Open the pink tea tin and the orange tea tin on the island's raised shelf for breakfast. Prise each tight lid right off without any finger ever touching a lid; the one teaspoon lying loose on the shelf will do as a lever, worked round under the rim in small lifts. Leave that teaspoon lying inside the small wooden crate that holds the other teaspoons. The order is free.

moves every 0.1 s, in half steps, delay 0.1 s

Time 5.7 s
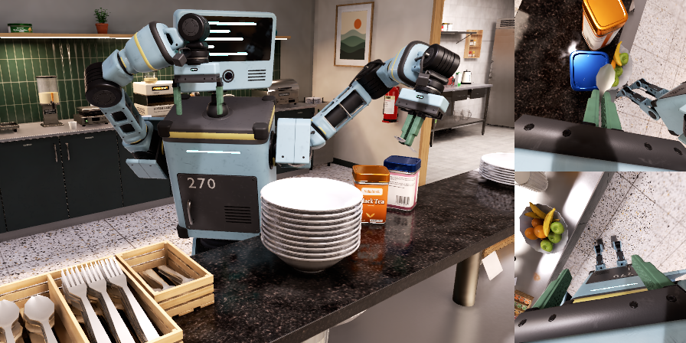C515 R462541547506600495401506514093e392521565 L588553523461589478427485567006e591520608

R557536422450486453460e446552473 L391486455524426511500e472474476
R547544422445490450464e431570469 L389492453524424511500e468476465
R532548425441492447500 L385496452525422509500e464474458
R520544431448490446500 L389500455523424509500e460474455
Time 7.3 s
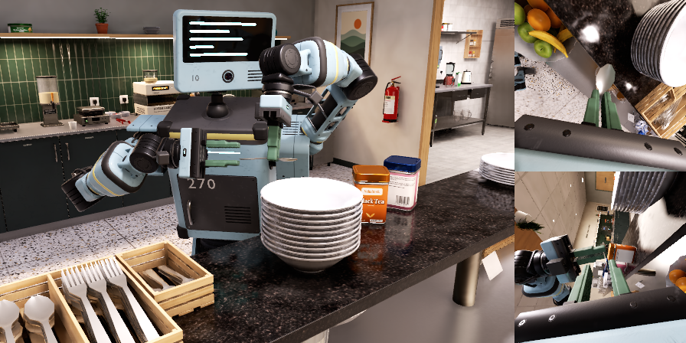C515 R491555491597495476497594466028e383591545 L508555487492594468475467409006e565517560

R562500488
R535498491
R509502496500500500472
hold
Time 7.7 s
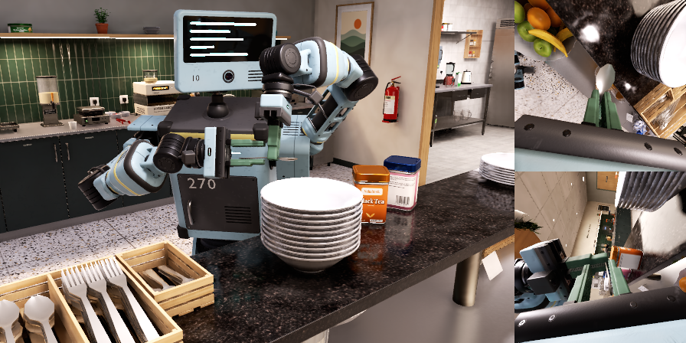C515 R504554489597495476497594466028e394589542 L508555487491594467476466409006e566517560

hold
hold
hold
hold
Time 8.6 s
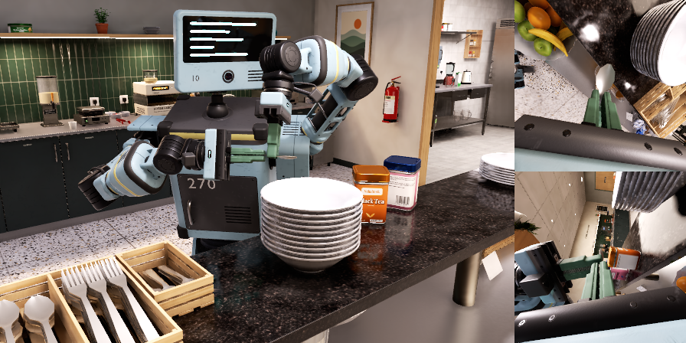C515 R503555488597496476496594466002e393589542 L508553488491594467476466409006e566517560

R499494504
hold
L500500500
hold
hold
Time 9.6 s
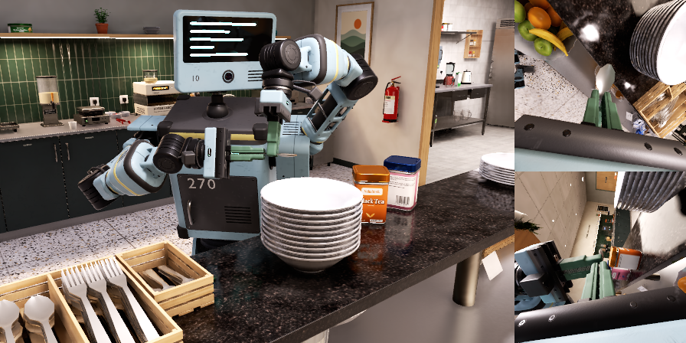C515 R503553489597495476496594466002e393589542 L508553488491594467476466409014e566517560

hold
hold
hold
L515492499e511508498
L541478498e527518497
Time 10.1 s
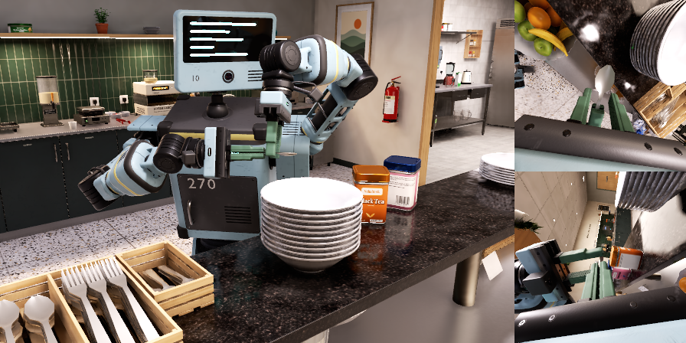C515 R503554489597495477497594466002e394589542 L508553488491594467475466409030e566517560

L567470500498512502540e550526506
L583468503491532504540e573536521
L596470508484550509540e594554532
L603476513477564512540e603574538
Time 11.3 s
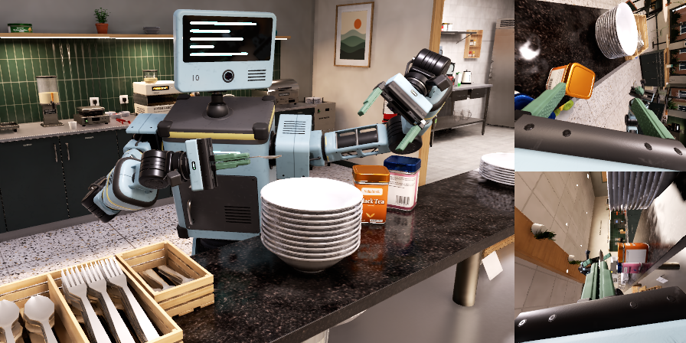C515 R494556485597483482515598484002e394599544 L572542500435559452428433515110e609561581

R464508486518490481500 L590536559437530481500
R483504492 L576550565438520475500
R496500497502500498500 L561564572443508468500
L544578574454494464500e484632558
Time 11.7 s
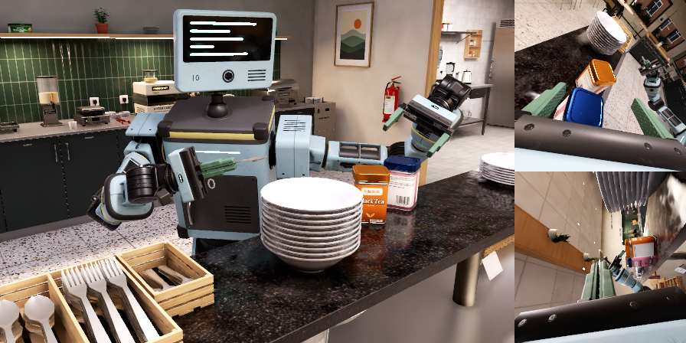C515 R488558482595474485526597496002e395606546 L592554516435543438425468557110e613592595

R502500502500500500500 L529578569465486464500e474620556
L518572561474484466500e469600551
L510550543487486475500
L502522519496494489500
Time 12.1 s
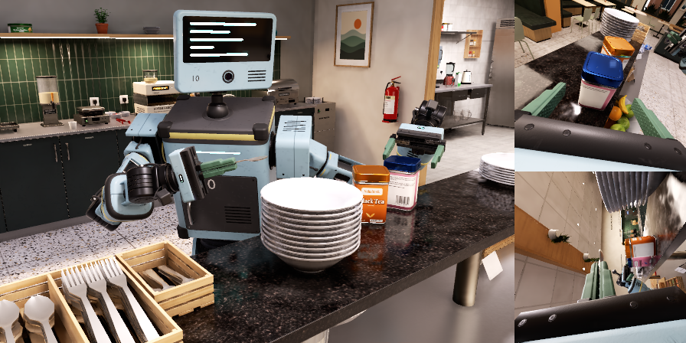C515 R488558482595474486526597496002e395606546 L596568528452542423415497552110e608611604

hold
L500502498
hold
L493510486
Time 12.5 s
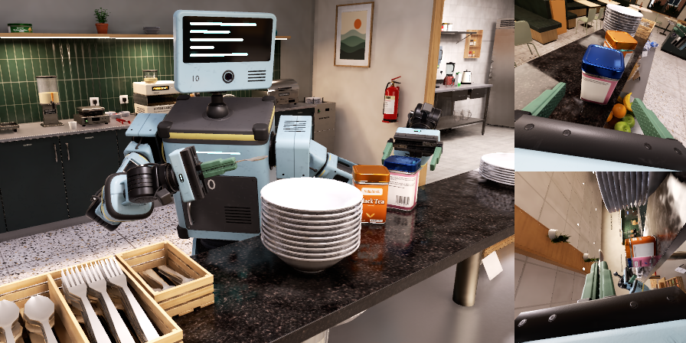C515 R488558482595474486526597496002e395606546 L596570530454543422414500551110e607614606

L481528463500502500500
L474536450
L470528449500502500500
L469520451
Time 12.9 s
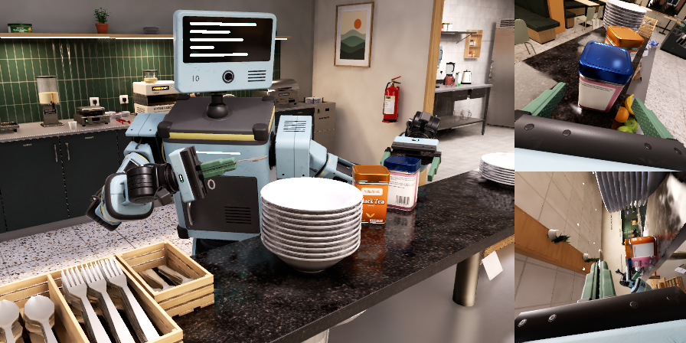C515 R488558482595474485526597496002e395606546 L592576521453543423415500552110e606615606

L471516453
L477510465
L489504483
hold
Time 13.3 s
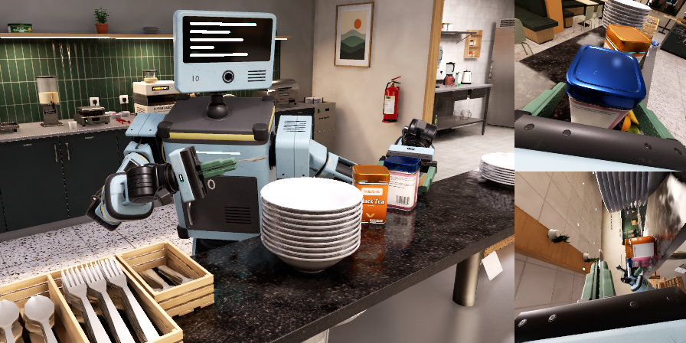C515 R488558482595474485526597496002e395606546 L587579512453543423415500552110e607614604

hold
L500500502500500500460
L500500500500500500460
L500500500500500500460
L500500500500500500460
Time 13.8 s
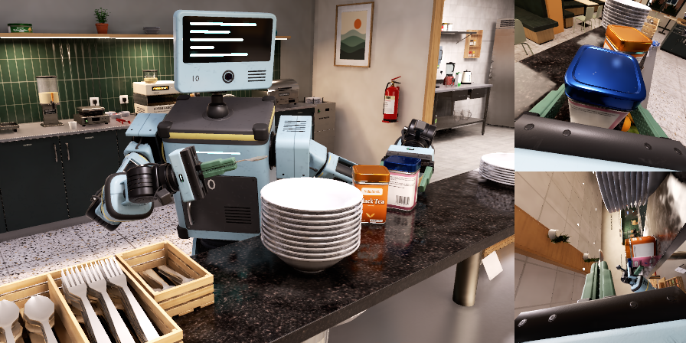C515 R488558482595474485526597496002e395606546 L587579513453543423415500552090e607614604

L500500500500500500460
L500500500500500500490
L500500500500500500490
L500500500500500500490
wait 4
L502470509
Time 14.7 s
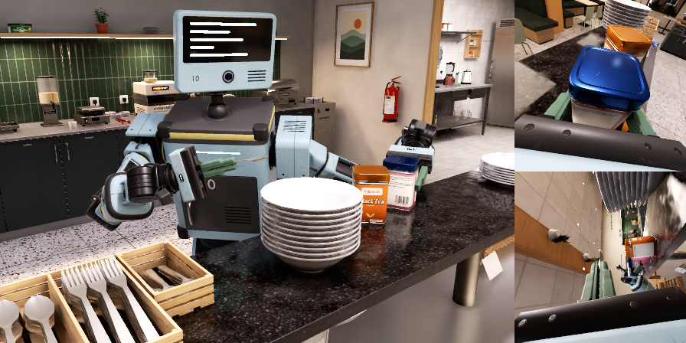C515 R488558482595474485526597496002e395606546 L587579513453543423415500552073e607614604

L501440516500502502500
L471430523502504509500
L434438523507506518500
R498500500 L406446519510508522500
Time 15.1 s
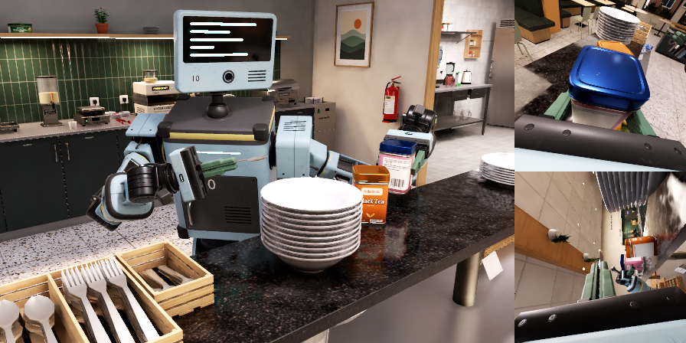C515 R488557482595474486526597496002e395606546 L583567516449542425416495554073e609609601

L393452515510510522500
L387456503507508516500
L390458490502504509500
L396466470498500500500
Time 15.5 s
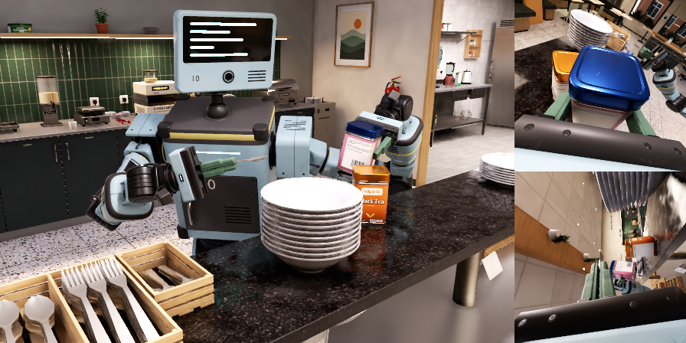C515 R488557482595474485526597496002e395606546 L559557518440540431421480558073e612600597

L404474450492494488500
L417486426488486477500
L431496410486478470500
L450508398485468466500
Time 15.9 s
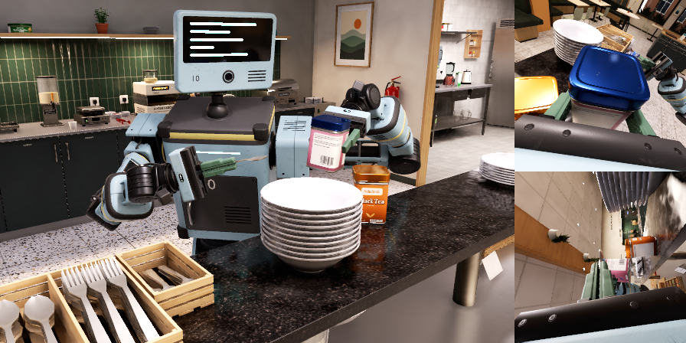C515 R488557482595474485526597496002e395606546 L539552505450543424415493552073e613578589

L465520393483460464500e459384432
L473528403485456464500
L471526421487458465500
L458508459488474467500
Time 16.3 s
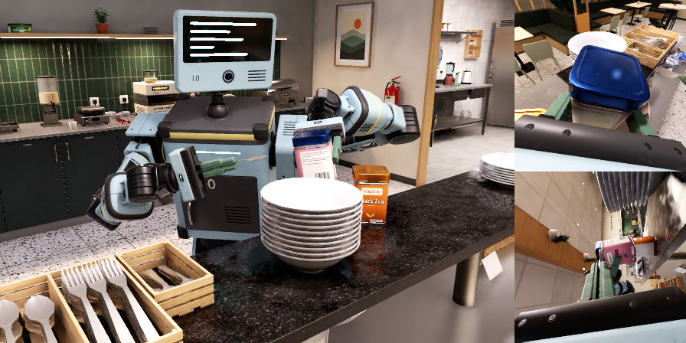C515 R488558482595474485526597496002e395606546 L531557483487543411405521524073e604552574

L446494493492490472500
L466492505495498483500
L489496502
hold
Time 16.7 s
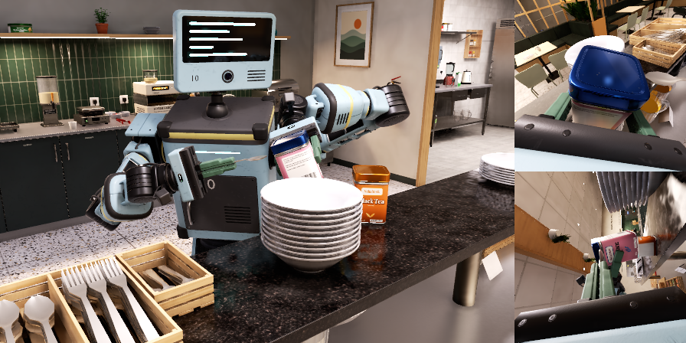C515 R488557482595474485526597496002e395606546 L523557480502540408409538515073e591537565

hold
R500500500
R502502498 L500498502
R505504495
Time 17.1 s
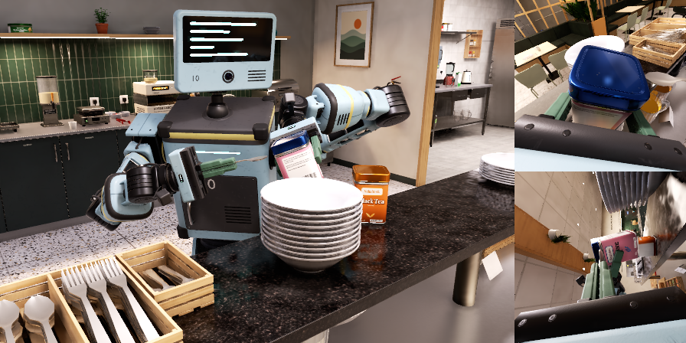C515 R488558482595474485526597496002e395606546 L523557480501540408409538515073e591537564

R508504491
R508504491
R507504493
R507502495
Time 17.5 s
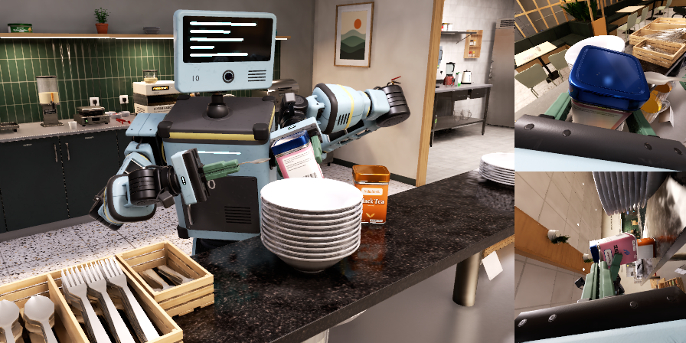C515 R490559480595474486526597496002e398606546 L523557480501540408409538515073e591537564

R509498498
R511496498
R511496498
R510494500
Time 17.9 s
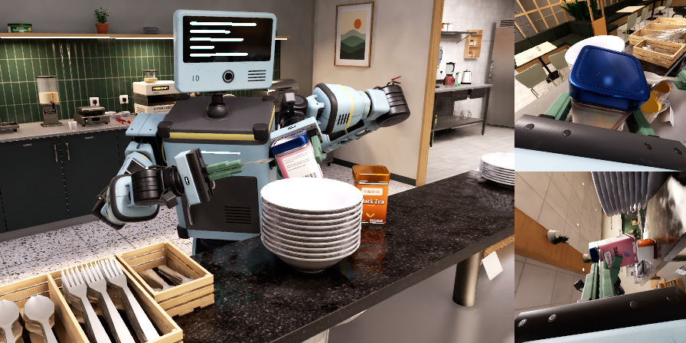C515 R492558480595474486526597496002e399605545 L523557480501540408409538515073e591537564

R510494500
R500500500
R498502502 L498500502
R498500502
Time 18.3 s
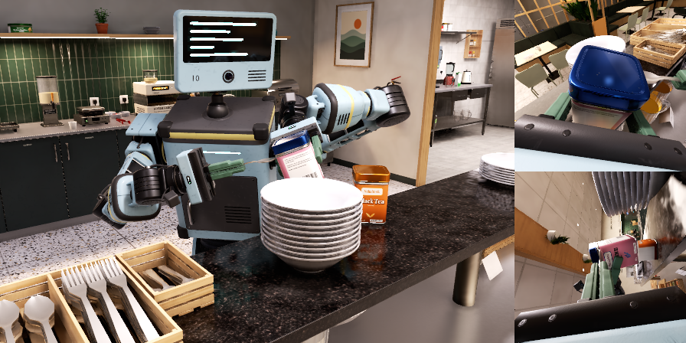C515 R492558480595474485526597496002e400605545 L523557480502540408409538515073e591537565

hold
hold
hold
R494488501
R491478502
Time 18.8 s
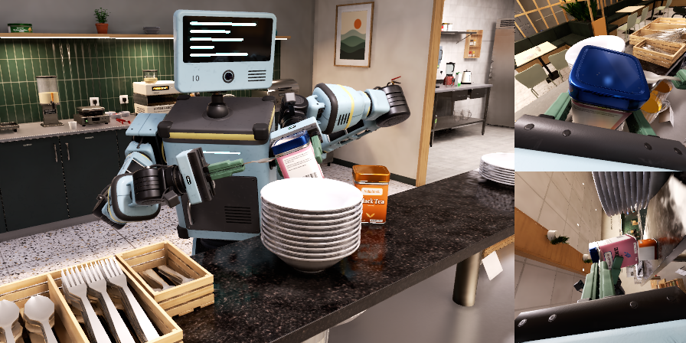C515 R492558480595474486526597496002e400605545 L523557480501540408409538515073e592537565

R497490505
R503508513
R510512543
R511504566
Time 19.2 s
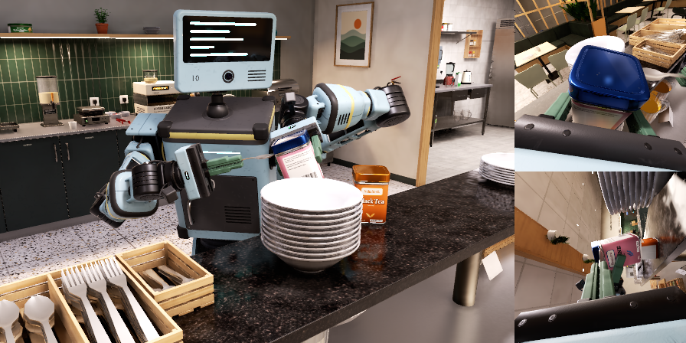C515 R492556481596474485525597496002e399604545 L523557480501540408409538515073e592537565

R504490552
R496484520
R500496500
R502508490
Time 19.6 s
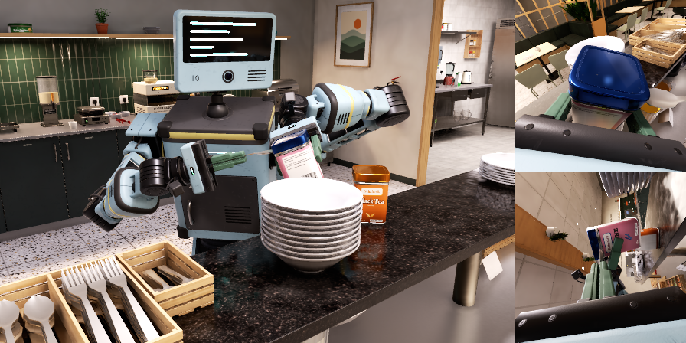C515 R493555491596475485524597496002e393606546 L523556480501539408408537515073e592537565

R501510478
R496502469
R494488480
R491480494
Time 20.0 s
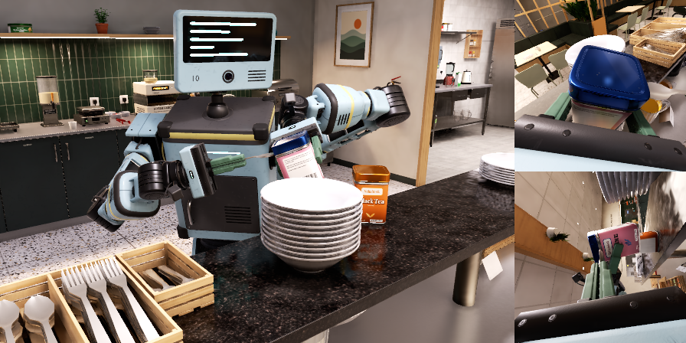C515 R492556486595474486526597496002e396606546 L523557480502540408409538515073e592537565

R490478500
R490480500
R492482498
R500500500
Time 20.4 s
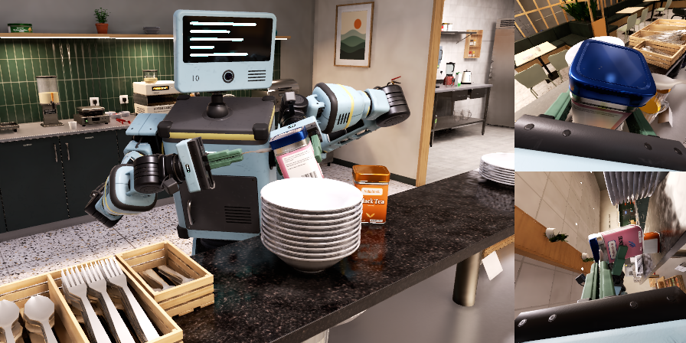C515 R491553486596474485525597496002e395604545 L523557480501540408409538515073e592537565

hold
hold
R500496500
R500494498
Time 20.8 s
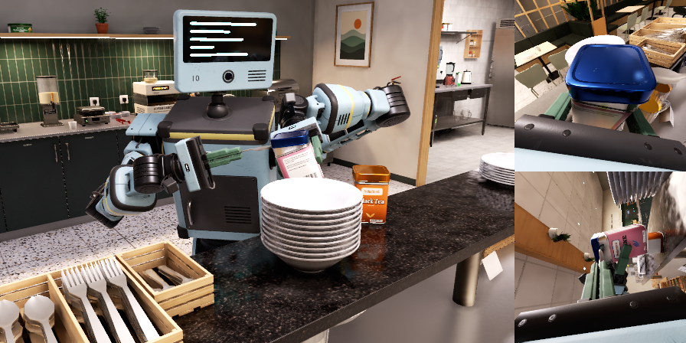C515 R491553486595474485526597496002e395604545 L523557480501540408409538515073e592537565

R504492499
R506490499
R508488500
R510488500
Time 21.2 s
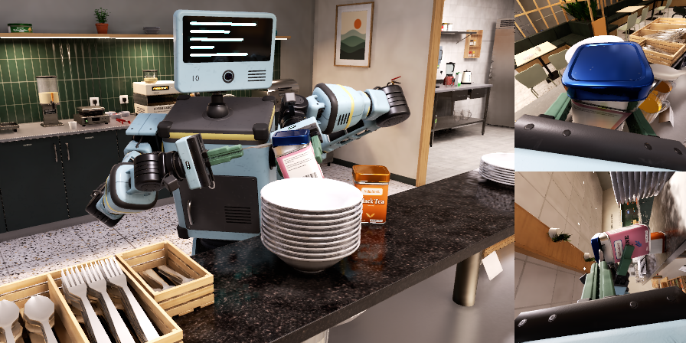C515 R492551485595474486526597496002e396603545 L523557480501540408409538515073e592537565

R510488500
R508486500
R506482499
R506480499 L498500502500500502500
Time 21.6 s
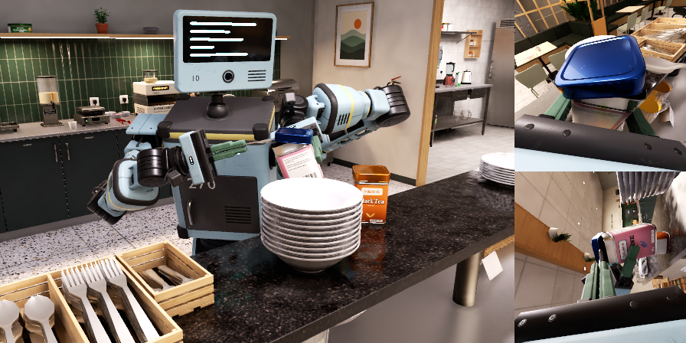C515 R494548485595474486526597496002e398599544 L523557480501540408409538515073e592537565

R508480500 L493512503500500508500
R509484498 L487524503503500515500
R511484498 L479530504504500521500
R513482499 L468530506503500525500
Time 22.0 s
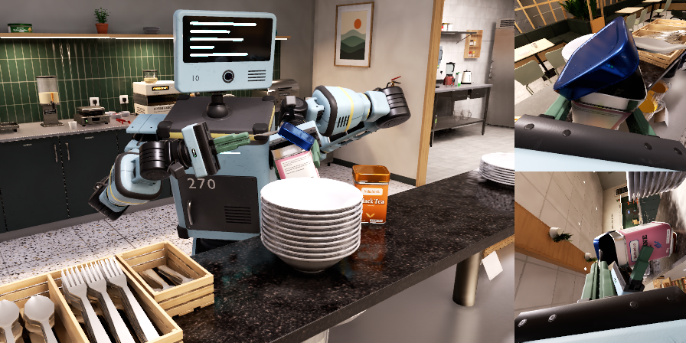C515 R495544485595474485526597496002e399597543 L522560480499541409406532515073e592538564

R513482499 L462524508505500526500
R513482499 L457516510505500526500
R511480498 L458508508505500526500
R508478500 L462506506504500521500
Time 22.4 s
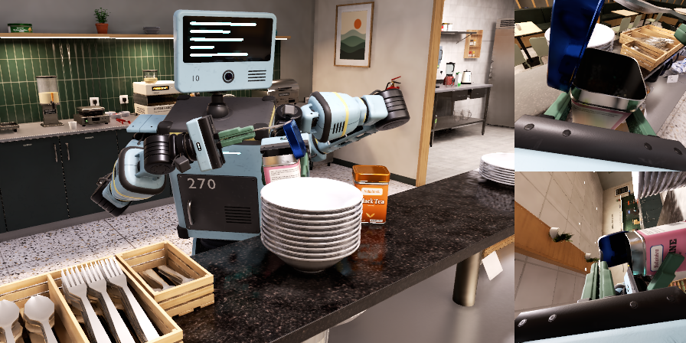C515 R498540484595474486526597496002e402593542 L514565482491542410402513516073e590539560

R506474499 L474504505501500515500
R504470501 L489502502500500508500
R502480500 L498500502
hold
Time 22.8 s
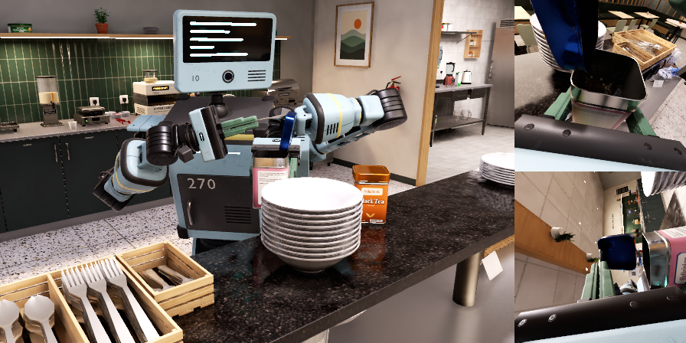C515 R500535484595474486526597496002e404589541 L508566482486543411401501515073e588539558

hold
hold
L534496505
R500500502 L569494512
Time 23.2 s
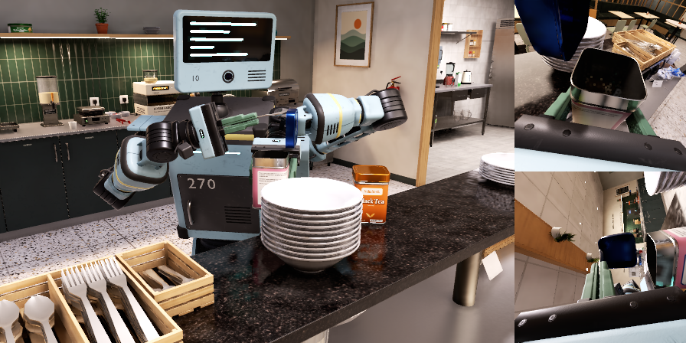C515 R500534484595474485526597496002e404588541 L508566483486543411401500515073e588539558

L588494518
L589496524502502500500
L574498546508510502500
L559498571516516501500
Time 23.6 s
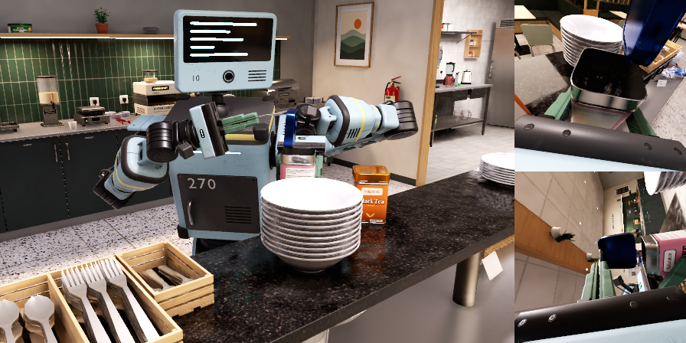C515 R500534484595474485526597496002e404588541 L525566486485543411401500516073e602550570

L550498594520522500500
R504502501 L548500602522524501500
R520522494503506505500 L561502592520520502500
R537544487504514511500 L576502575516514501500
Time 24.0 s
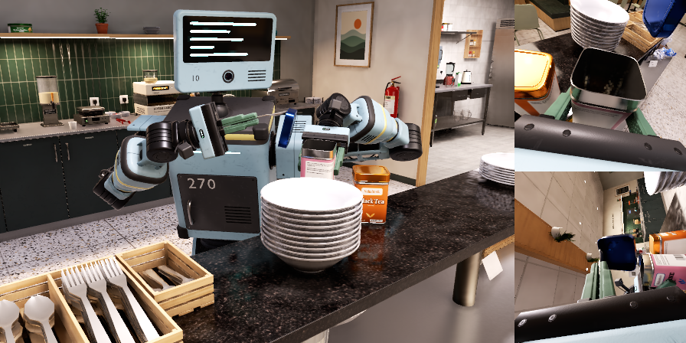C515 R500534484595474485526597496002e404589541 L537566506471555421405495532073e612570585

R544554487503518513500 L596502548509506498500e504592538
R546556487505518513500 L610502523501496496500e499576536
R546556485505518513500e498470498 L614502501495488497500e495566532
R548556485505518513500e501460496 L617502485488482498500e492560527
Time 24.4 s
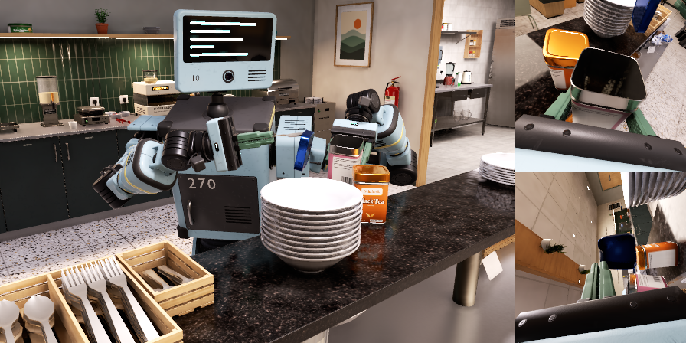C515 R509545481595483473516599497002e404587541 L557567517467560427407493537073e613591594

R548558485505518513500e505448497 L617502475484480497500
R547556489505516513500 L616502473482480496500
R539546490503514513500 L599500484484484499500
R530542492504512511500 L581502494486490499500
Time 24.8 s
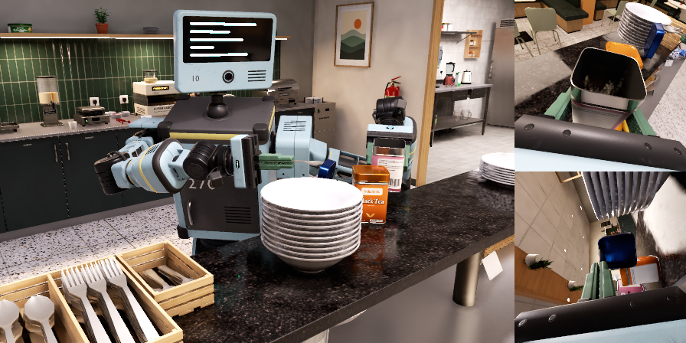C515 R520557478592494461506600499002e405576541 L582568513477551417403498525073e611603599

R526538491504510509500 L570504498486494499500
R519536490503510507500 L546520497490496500500
R514538491503508507500e529468510 L520538494496498501500
R507534493e516500501 L502544490
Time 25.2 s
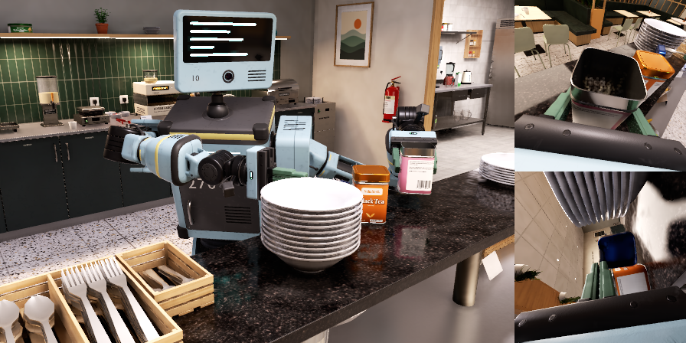C515 R526566477589500454500600500002e412558543 L597570513482543412402500521073e608612602

R505534497503500505500 L496540489
R507524495503500507500 L497524493
R516516493503500507500
R527508489504500509500
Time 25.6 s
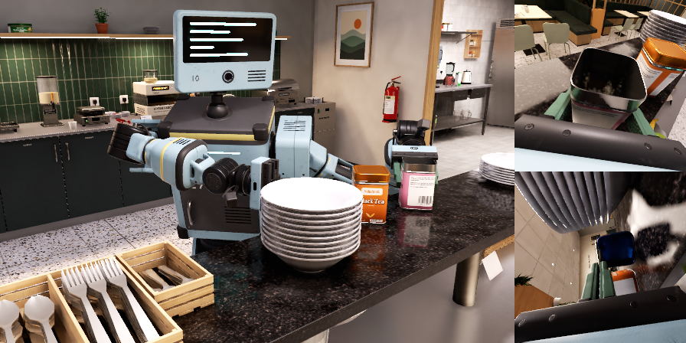C515 R528573475588506452495600502002e416560543 L597579510482543412402500520073e605617605

R530502486506500509500
R519500490505500507500
hold
hold
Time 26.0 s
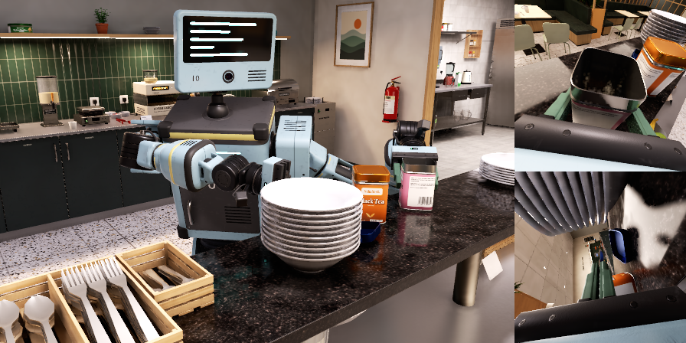C515 R532574473587512452489599506002e421564543 L597579510482543412402500520073e605617605

hold
R475478513 L500500500500500500537
R450458526498498498500
R431452529497494493500
